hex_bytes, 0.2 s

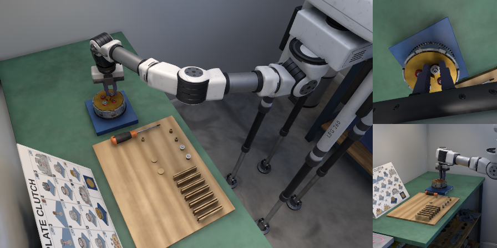R -240 828 806, 0 100 0, 97 0 24, 19. Base. Camera 933, 5 78 62, 100 -7 0

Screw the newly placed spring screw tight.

7FB818801802804D42FFF800800800
